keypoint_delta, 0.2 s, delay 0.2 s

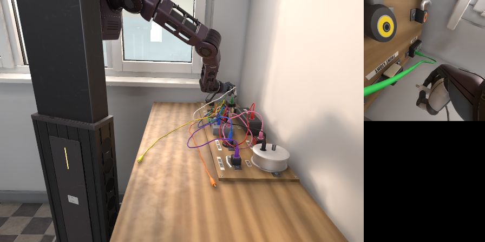R 298 311 1200, 92 37 -12, 14 -4 99, 3, tips 14 27 90, 16 46 92, 6 38 52, -9 36 46, -19 36 43. Base. Camera 420, 1 36 93, 100 -3 0

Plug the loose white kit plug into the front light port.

R519519513497504498496506489t502514494i503487491m500500500r500500500l500500500 B500500500
